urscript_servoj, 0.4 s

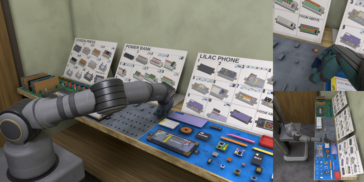R joints 63 70 64 78 -40 34 18, 609 -121 13, 2 53 -85, 96 -24 -13, 19, tips 14 17 91, 14 60 92, 5 37 57. Torso joints 488. Base. Camera -184 -594 494, 74 57 -37, 60 -80 -2
servoj([1.1012, 1.2157, 1.1246, 1.3698, -0.7060, 0.5885, 0.3058])
rq_move(194)
set_thumb([0.014, 0.017, 0.091])
set_index([0.014, 0.060, 0.092])
set_middle([0.005, 0.037, 0.057])
set_torso([0.488])
set_base([0.000, 0.000, 0.0000])

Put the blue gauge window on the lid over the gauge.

servoj([1.1168, 1.2002, 1.1558, 1.3288, -0.6789, 0.6528, 0.2754])
rq_move(242)
set_thumb([0.013, 0.020, 0.089])
set_index([0.014, 0.056, 0.090])
set_middle([0.005, 0.037, 0.056])
